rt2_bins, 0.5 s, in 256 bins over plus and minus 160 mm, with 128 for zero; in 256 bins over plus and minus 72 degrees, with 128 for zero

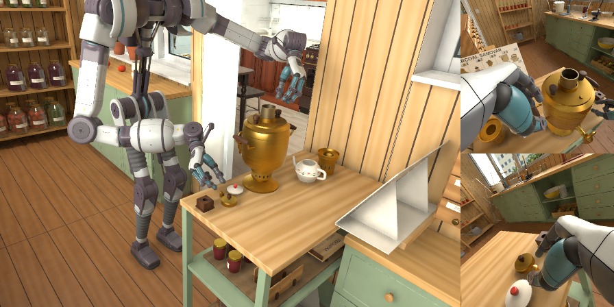R 600 -140 48, 80 16 -57, 20 -98 0, 20, tips 21 30 153, 23 85 154, 8 54 93. L 638 187 333, -15 -41 -90, -94 33 1, 31, tips 21 -32 154, 34 -84 155, 9 -84 155. Base. Camera 1365 -955 708, -59 68 -43, 74 67 5

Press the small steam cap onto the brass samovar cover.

0 136 124 119 128 128 127 221 128 130 128 128 127 128 128 128 128 128 128 128 128 128 128 189 128 128 128 128 128 128 128 128 128 128 128 128
